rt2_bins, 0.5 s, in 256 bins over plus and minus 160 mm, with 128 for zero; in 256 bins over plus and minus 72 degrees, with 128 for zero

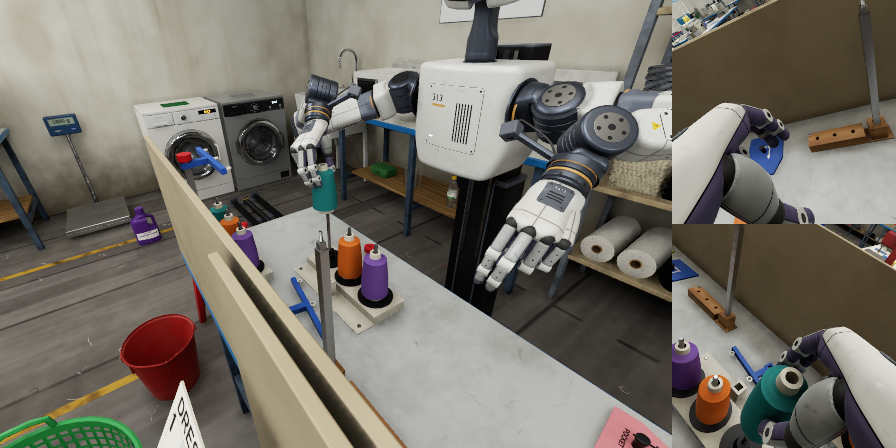R 482 -66 249, -3 33 -95, 91 40 11, 47, tips 15 14 124, 24 75 125, 6 76 125, -10 42 56, -22 42 51. L 460 360 237, 27 -18 -95, -93 -31 -21, 73, tips 15 -3 125, 24 -91 126, 7 -91 126, -10 -40 66, -22 -39 60. Camera 858 555 535, -48 -73 -49, -82 57 -4

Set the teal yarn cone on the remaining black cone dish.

0 127 130 106 128 129 128 169 128 128 128 128 128 128 128 128 128 128 128 128 128 128 128 128 128 128 128 128 128 60 128 128 128 128 128 128 128 128 128 128 128 128 128 128 128
